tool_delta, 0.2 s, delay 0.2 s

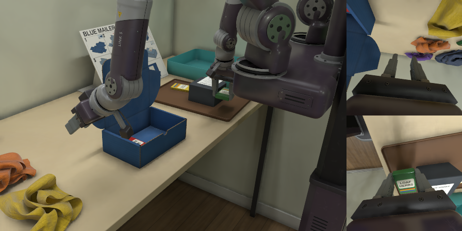R 210 504 1256, 9 98 19, -88 -1 48, 55. L -227 421 806, -59 68 44, -60 0 -80, 36. Base. Camera 586, 2 43 90, 100 -4 0

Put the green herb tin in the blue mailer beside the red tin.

R493500466501500500494 L500500500 B500500500
